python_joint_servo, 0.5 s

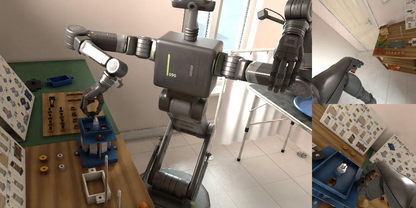R joints 108 57 -109 133 58 -99 120, 402 -274 148, 2 -2 -100, 71 -71 2, 21, tips 16 28 124, 24 64 125, 7 63 125, -10 43 56, -22 41 50. L joints 111 61 -47 91 80 -115 24, 420 396 477, 0 0 -100, -100 0 0, 96, tips 15 12 123, 21 -106 124, 4 -106 125, -13 -107 122, -28 -104 102. Torso joints 273. Base. Camera 1345 381 816, -82 -32 -47, -40 91 8
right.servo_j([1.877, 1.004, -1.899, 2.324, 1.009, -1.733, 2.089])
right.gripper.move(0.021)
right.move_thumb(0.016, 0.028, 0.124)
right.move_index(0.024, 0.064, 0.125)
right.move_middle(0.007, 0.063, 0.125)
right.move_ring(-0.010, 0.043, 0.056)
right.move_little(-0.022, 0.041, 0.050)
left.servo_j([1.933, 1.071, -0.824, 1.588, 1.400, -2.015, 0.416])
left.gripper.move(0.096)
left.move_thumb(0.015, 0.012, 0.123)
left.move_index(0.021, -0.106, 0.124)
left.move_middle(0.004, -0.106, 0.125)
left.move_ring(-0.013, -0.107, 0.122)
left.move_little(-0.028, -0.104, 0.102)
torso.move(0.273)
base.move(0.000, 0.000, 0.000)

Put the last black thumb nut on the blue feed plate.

right.servo_j([1.858, 1.002, -1.908, 2.323, 0.987, -1.725, 2.099])
right.gripper.move(0.006)
right.move_thumb(0.019, 0.048, 0.118)
right.move_index(0.022, 0.054, 0.122)
right.move_middle(0.006, 0.055, 0.121)
right.move_little(-0.021, 0.041, 0.051)
base.move(0.000, 0.000, 0.001)
